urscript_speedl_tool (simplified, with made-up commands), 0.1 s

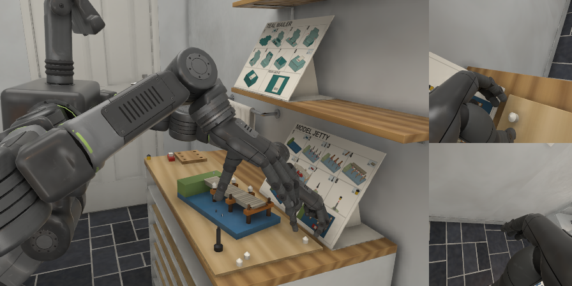R 65 242 517, 0 100 0, 97 0 -25, 96, tips 15 -12 123, 21 106 124, 4 106 125, -13 107 122, -28 104 102. L 257 495 853, 0 100 0, -94 0 35, 41, tips 15 -19 125, 24 -75 125, 6 -75 125, -10 -40 66, -21 -39 59. Base. Camera 1295, 0 27 96, 100 0 0

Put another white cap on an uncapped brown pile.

right: speedl(in_tool([0.000, 0.000, 0.000, 0.00, 0.00, 0.00]), a=5)
right: rq_move(0)
right: set_thumb([0.000, 0.000, 0.000])
right: set_index([0.000, 0.000, 0.000])
right: set_middle([0.000, 0.000, 0.000])
right: set_ring([0.000, 0.000, 0.000])
right: set_little([0.000, 0.000, 0.000])
left: speedl(in_tool([0.005, 0.006, 0.061, 0.00, 0.00, 0.00]), a=5)
left: rq_move(170)
left: set_thumb([0.000, 0.000, 0.000])
left: set_index([0.000, 0.000, 0.000])
left: set_middle([0.000, 0.000, 0.000])
left: set_ring([0.000, 0.000, 0.000])
left: set_little([0.000, 0.000, 0.000])
set_base([0.000, 0.000, 0.00])
